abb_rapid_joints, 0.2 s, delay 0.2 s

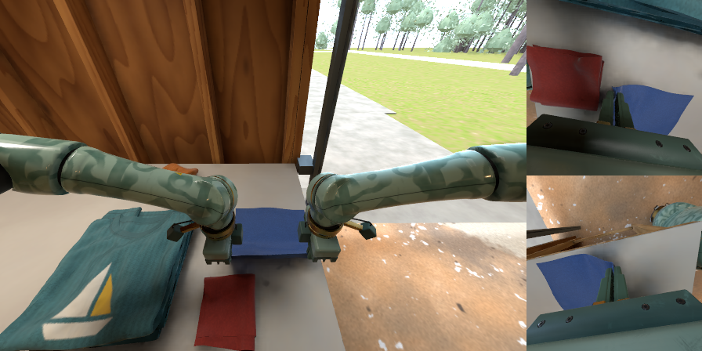R joints 114 32 -114 117 110 -81 17, 449 -121 891, 10 1 -99, -99 0 -10, 3. L joints 114 26 -115 114 111 -79 20, 446 90 887, 9 0 -100, 100 0 9, 5. Torso joints 267. Base. Head 0 36. Camera 184 0 1318, 81 0 -58, 0 -100 0
T_ROB_R: MoveAbsJ [114.0,32.4,-114.5,116.9,109.6,-81.1,17.1], vmax, fine, tool0;
T_ROB_R: g_MoveTo 2.6;
T_ROB_L: MoveAbsJ [114.4,25.8,-115.2,114.3,110.6,-79.3,19.7], vmax, fine, tool0;
T_ROB_L: g_MoveTo 5.4;
Set_torso [266.7];
Set_base [0.0,0.0,0.0];
Set_head [0.0,35.5];

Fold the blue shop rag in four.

T_ROB_R: MoveAbsJ [115.4,32.8,-114.9,121.5,109.5,-81.4,21.0], vmax, fine, tool0;
T_ROB_R: g_MoveTo 0.0;
T_ROB_L: MoveAbsJ [115.8,26.3,-115.6,119.0,110.4,-79.4,23.6], vmax, fine, tool0;
T_ROB_L: g_MoveTo 6.5;
Set_base [-0.1,0.0,0.0];
